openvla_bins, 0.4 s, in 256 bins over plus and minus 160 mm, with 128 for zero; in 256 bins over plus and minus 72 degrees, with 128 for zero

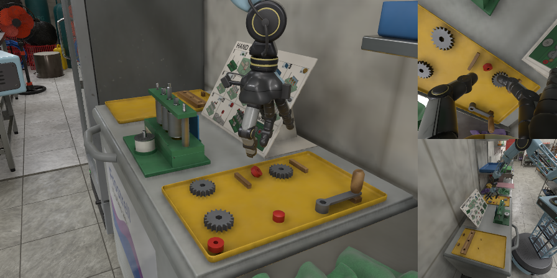R 118 9 814, -1 92 40, 55 -33 77, 41, tips 0 -33 176, 30 125 157, 0 31 178, -30 125 157. Base. Camera 1286, 0 -92 -39

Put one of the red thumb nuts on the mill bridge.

128 132 130 128 128 128 69 128 128 128 128 128 128 128 128 128 128 128 128 128 128 128
